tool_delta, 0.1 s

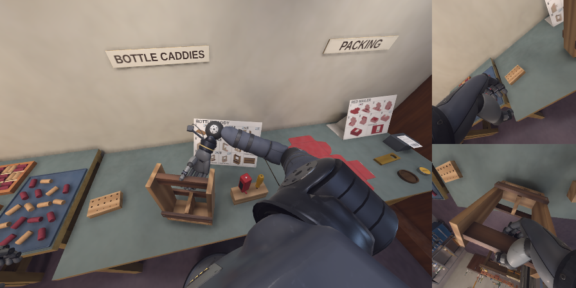R -120 478 261, -51 2 -86, -2 100 3, 39, tips 15 23 124, 21 77 126, 4 77 126, -13 75 122, -27 76 109. L -545 501 10, 0 100 0, 20 0 -98, 38, tips 15 -20 125, 21 -74 125, 4 -73 125, -13 -74 121, -28 -76 109. Base. Head -40 47. Camera 814, 0 73 68, 100 0 0

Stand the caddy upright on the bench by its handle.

R496506505500499500485t499530490i500473493m501484495r501494499l500497500 L500501500500500500499t500501500i500500500m500500500l500500500 B500500500
